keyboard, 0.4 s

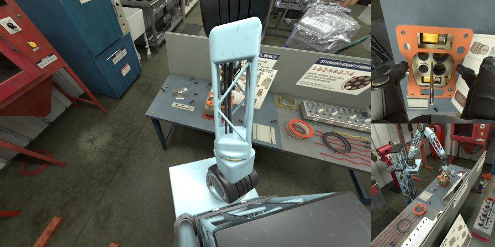R 242 653 624, 0 100 1, 29 -1 96, 117, tips 0 -72 176, 30 119 162, 0 68 178, -30 120 161. Base. Camera 1614, 0 83 55, 100 0 0

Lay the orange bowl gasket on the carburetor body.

> a2 f6 s1 l1 x1
